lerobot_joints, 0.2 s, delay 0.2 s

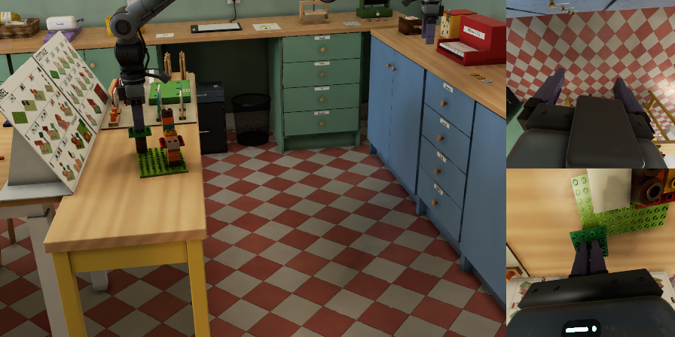R joints -48 48 -104 46 58 -6 -102, -388 -517 851, 0 0 -100, 34 -94 0, 8. L joints 12 -2 -10 88 2 -100 8, 495 170 946, 0 0 -100, 0 -100 0, 94. Torso joints 606. Base. Camera 155 -2036 1389, -13 91 -40, 99 13 -4
{"right_j1.pos": -48.2, "right_j2.pos": 48.3, "right_j3.pos": -104.2, "right_j4.pos": 45.7, "right_j5.pos": 58.1, "right_j6.pos": -6.0, "right_j7.pos": -101.8, "right_grip.pos": 8, "left_j1.pos": 11.7, "left_j2.pos": -1.7, "left_j3.pos": -10.0, "left_j4.pos": 88.0, "left_j5.pos": 2.4, "left_j6.pos": -99.8, "left_j7.pos": 7.8, "left_grip.pos": 100, "t1.pos": 606.2, "forward.pos": 0.0, "left.pos": 0.0, "turn_left.pos": 0.0}

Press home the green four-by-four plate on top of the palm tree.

{"right_j1.pos": -48.6, "right_j2.pos": 50.2, "right_j3.pos": -104.7, "right_j4.pos": 49.2, "right_j5.pos": 59.3, "right_j6.pos": -6.8, "right_j7.pos": -103.2, "right_grip.pos": 9, "left_j1.pos": 11.7, "left_j2.pos": -1.7, "left_j3.pos": -10.0, "left_j4.pos": 88.0, "left_j5.pos": 2.4, "left_j6.pos": -99.8, "left_j7.pos": 7.8, "left_grip.pos": 100, "t1.pos": 606.5, "forward.pos": 0.0, "left.pos": 0.0, "turn_left.pos": 0.0}
